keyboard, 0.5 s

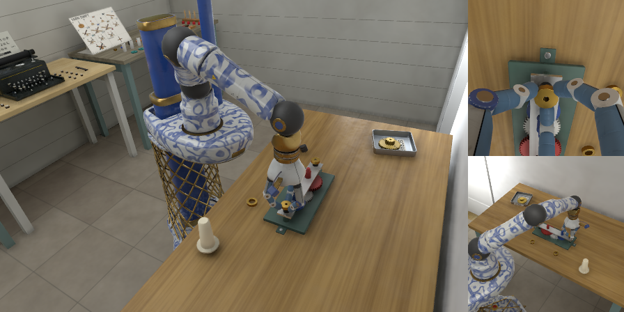R 86 592 625, 0 100 0, -55 0 84, 21, tips 0 -18 145, 17 8 145, -15 10 145. Base. Camera 1504, -5 57 82, 100 8 0

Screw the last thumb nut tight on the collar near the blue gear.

> d1 e62 x15 index -2 1 0 middle -1 -1 -1
